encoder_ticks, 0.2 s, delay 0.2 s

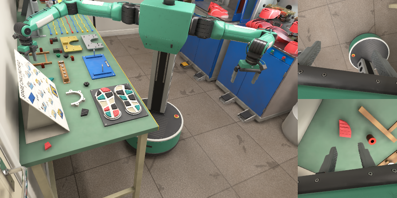R joints 91 85 -101 72 93 -81 78, 478 -749 939, -1 1 -100, -100 2 1, 45. L joints 104 103 -93 125 -86 101 -141, 346 526 1054, 0 0 -100, 29 -96 0, 110. Torso joints 648. Base. Camera 1475 225 1700, -76 -15 -63, -27 96 9
3085,3012,902,2863,3112,1122,2935,45,3234,3223,995,3469,1067,3199,446,110,648,0,0,2048

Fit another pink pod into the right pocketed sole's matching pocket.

3089,2991,832,2797,3148,1182,3004,45,3235,3222,998,3469,1069,3203,447,110,647,0,0,2048
